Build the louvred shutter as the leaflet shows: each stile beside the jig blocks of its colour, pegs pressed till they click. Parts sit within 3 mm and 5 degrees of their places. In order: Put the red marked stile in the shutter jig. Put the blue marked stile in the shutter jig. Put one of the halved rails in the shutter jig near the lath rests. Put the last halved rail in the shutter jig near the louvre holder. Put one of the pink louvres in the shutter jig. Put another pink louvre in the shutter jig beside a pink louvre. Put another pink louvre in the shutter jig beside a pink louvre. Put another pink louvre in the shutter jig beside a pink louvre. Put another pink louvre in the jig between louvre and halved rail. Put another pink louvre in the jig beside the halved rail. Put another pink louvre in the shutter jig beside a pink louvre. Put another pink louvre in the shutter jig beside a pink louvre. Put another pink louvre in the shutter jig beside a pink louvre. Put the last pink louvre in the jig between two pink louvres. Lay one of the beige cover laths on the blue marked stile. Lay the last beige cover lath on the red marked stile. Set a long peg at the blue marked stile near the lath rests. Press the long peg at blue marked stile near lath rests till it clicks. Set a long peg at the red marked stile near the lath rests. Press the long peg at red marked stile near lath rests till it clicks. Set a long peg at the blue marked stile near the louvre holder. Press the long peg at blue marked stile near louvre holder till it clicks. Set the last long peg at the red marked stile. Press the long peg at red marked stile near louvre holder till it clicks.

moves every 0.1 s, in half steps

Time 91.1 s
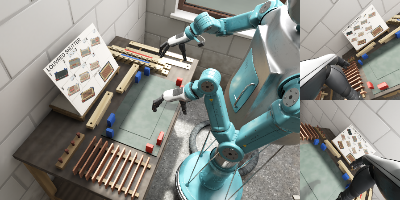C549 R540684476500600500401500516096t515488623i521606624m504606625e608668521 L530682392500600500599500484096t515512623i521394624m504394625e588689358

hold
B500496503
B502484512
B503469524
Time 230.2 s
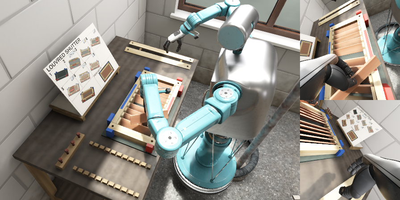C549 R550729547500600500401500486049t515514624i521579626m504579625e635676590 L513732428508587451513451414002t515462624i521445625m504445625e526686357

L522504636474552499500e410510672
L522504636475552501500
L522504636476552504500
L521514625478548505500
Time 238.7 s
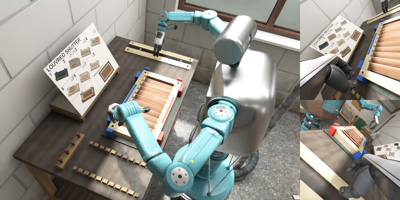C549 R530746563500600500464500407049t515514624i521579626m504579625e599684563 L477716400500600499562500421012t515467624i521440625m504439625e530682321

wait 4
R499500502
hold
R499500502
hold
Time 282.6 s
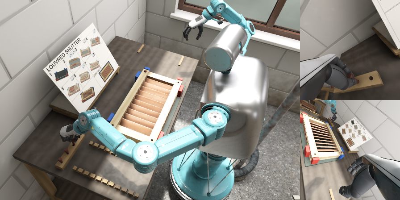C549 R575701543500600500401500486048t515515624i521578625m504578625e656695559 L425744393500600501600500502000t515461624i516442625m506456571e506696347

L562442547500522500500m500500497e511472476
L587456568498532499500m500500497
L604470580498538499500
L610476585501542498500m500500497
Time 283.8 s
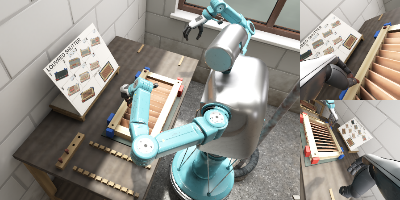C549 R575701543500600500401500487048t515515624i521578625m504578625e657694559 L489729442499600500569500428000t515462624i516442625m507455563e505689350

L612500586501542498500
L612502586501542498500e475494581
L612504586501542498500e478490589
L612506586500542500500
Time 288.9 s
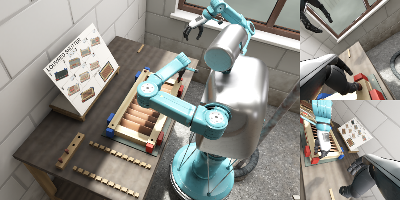C549 R575701543500600500401500486048t515515624i521578625m504578625e656694559 L558739500500600500487500401014t516474624i515432625m506456573e508693420

L498532499
L498524499t499499500
hold
Lt499499501
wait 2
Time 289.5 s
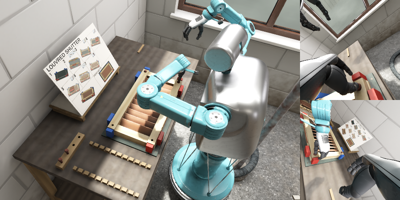C549 R576701543500600500401500486048t515515624i521578625m504578625e656694559 L558741500500600500487500401014t515474624i515432625m506456574e508694420

L498500499
L493484497500498500500
L471466477502490501500
L443460451502480501500
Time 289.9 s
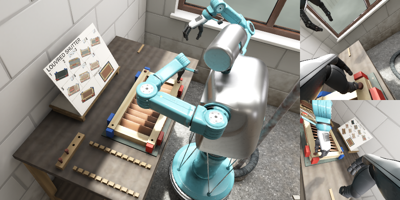C549 R575701543500600500401500486048t515515624i521578625m504578625e656695559 L556738498500600499490499401013t515473625i515432625m506456574e507692418

L417474428502470501500t501501499e460480411
L402494416500464500500e462490393
L396504411498462499500e467498383
L394508410498462499500e477504381
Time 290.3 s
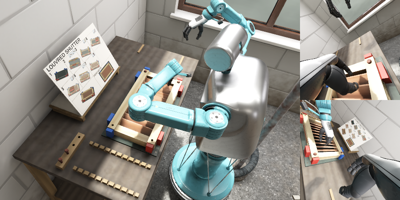C549 R575701543499600500401499486048t515515624i521578625m504578625e656694559 L537735482500600500514500401014t515474624i515432625m506456574e499690397

L394508410500462500500e488504381
L396506411500462500500
L396506411497462501500
L396506411497464501500
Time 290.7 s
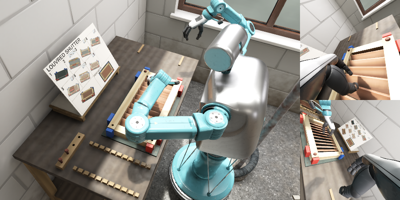C549 R575701543499600500401499486048t515515624i521578625m504578625e656695559 L515736463500600501540500408014t515474624i515432625m506456574e498691372

L397506409497464501500
L395506408500462500500e528498403
L394506410500462500500e531496415
L395506413499462502500e531498424
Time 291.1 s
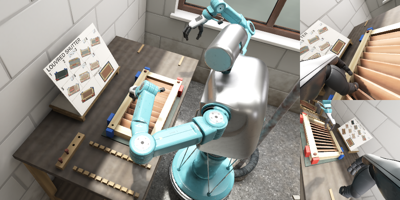C549 R575701543499600500401499486048t515515624i521578625m504578625e656694559 L494737445500600501563500422014t515474624i515432625m506456574e504692352

L396506411497462501500
L396506411498462499500
L396506411500462500500
L396506411499462502500
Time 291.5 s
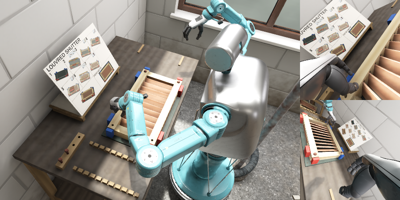C549 R575701543499600500401500487048t515515624i521578625m504578625e657694559 L472739426501600500581499442014t515474624i515432625m506456574e510692341

L394504410499462502500
L394504410499462502500e513496482
L397506409499462502500e506494492
L396506411499462502500e500498500
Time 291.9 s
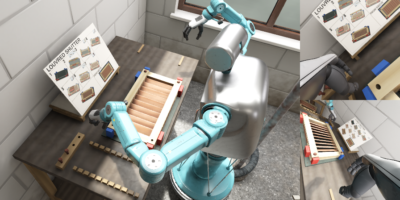C549 R575701543499600500401500487048t515515624i521578625m504578625e657694559 L451740407501600500594499466014t515474624i515432625m506456574e513692337

L396506411499462502500e494502508
L395506413499464502500e487502518
L400504417499464502500e484502525
L410504424499468502500e477502534
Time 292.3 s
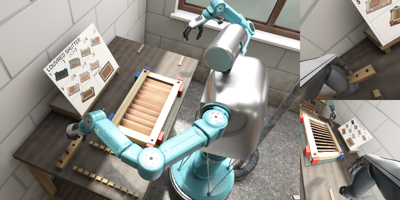C549 R575701543500600500401500486048t515515624i521578625m504578625e656695559 L429741389501600500600499492014t515474624i515432625m506456574e510693340

L432504443499476502500
L456502466499484502500
L478500485499492502500
hold
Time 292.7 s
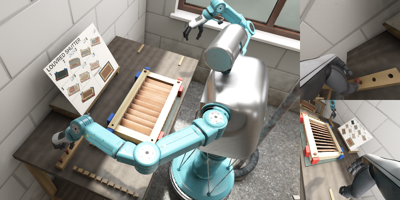C549 R575701543500600500401500487048t515515624i521578625m504578625e656695559 L419741380501600500600499505014t515474624i515432625m506456574e507693345

hold
hold
hold
L500512500
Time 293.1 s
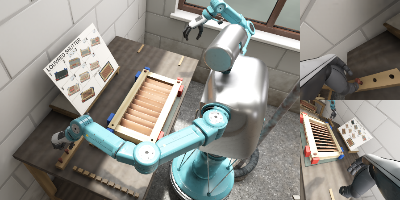C549 R575701543500600500401500486048t515515624i521578625m504578625e656695559 L419741380500600500600500505014t515474624i515432625m506456574e507693345

L500526500
L500536500
L500538500503500499500t500498500i500503500
L500530500t500496500i500505500
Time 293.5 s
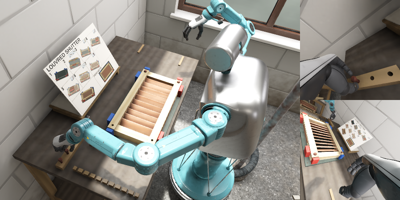C549 R575701543500600500401500486048t515515624i521578625m504578625e656695559 L419747380500600500600500505014t515474624i515432625m506456574e507695345

L502522501i500505500
L501512503i500505500
Lt499497500i500505500
Li501505500
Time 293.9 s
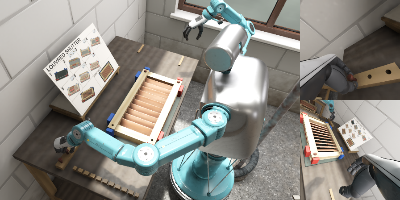C549 R575701543500600500401500487048t515515624i521578625m504578625e656695559 L419751380500600501600500505008t516470624i515438626m506456574e507697345

Lt500497500i501505500
Lt500497500i500505500
Lt500497500i500505500
Lt500496501i500502500
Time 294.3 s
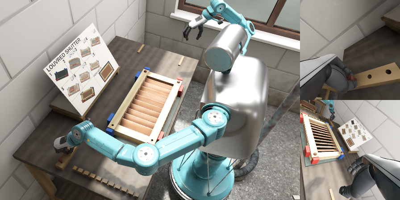C549 R575701543500600500401500487048t515515624i521578625m504578625e656695559 L419751380500600501600500505002t515467624i516443626m506456574e507697345

L500492500t501498499i501504498
L501478498t501494498i502509497m500500498
L508458506500502500500t501489496i502514495m500500497
L526440519500506500500
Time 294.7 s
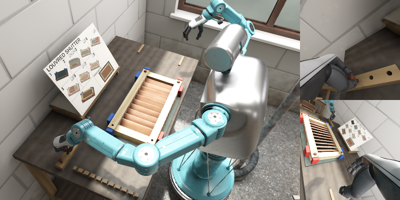C549 R575701543500600500401500486048t515515624i521578625m504578625e656695559 L419746381500600501600500504000t515466624i516445626m506456572e507695345

L553440538498512499500t501488497i502514495m500500497e515472474
L579456557498520499500t501488496m500500497e524478463
L599472571500526500500m500500497e524488463
L606480575501528498500m500500497e521494470
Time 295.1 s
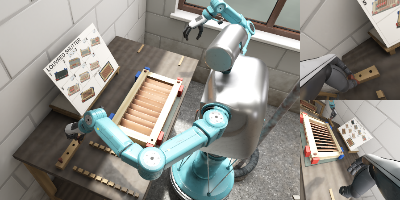C549 R575701543500600500401500486048t515515624i521578625m504578625e656694559 L434737391500600500600500491000t515466624i516446626m506456569e512691338

L607478577501528498500e513492482
L607478577501526498500m500500497e510492489
L604482576501526498500e504494495
L597484570501526498500m500500497e498494504
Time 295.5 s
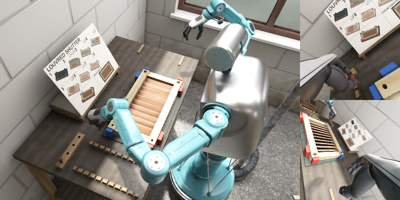C549 R575701543500600500401500487048t515515624i521578625m504578625e657694558 L456732407499600500596501473000t515466624i516446626m506456566e514690335

L577498556499520497500e492500507
L549512537499512497500e494502508
L524516520501506498500m500499498
hold
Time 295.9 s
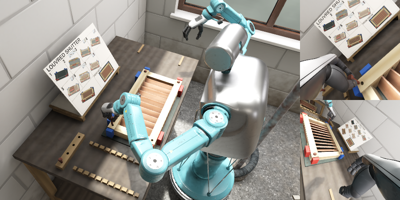C549 R575701543500600500401500487048t515515624i521578625m504578625e657694559 L467733415500600500593500463000t515466624i516446625m506456564e513690336

hold
L498502499
hold
hold
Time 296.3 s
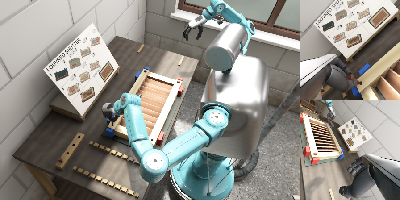C549 R575701543500600500401500487048t515515624i521578625m504578625e657694558 L468734415500600500593500463000t515466624i516446625m506455563e513690336

hold
L502506501504502502500
L503510499507502503500
L501512498507502503500
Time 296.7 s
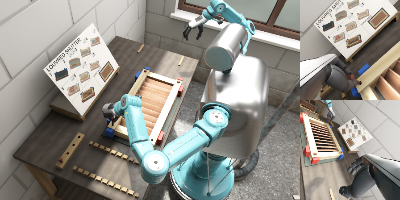C549 R575701543500600500401500487048t515515624i521578625m504578625e657694558 L468735416499600503593502462000t515466624i516446625m506455563e514691335

L498512499505500503500
L497514501
L498516499
L500520500
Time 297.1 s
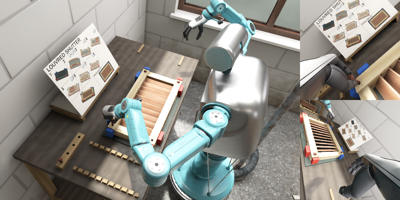C549 R575701543500600500401500487048t515515624i521578625m504578625e657694558 L467737415498600505592504462000t515466624i516446626m506455563e515692334

L500524500
L500526500
L500524500
hold
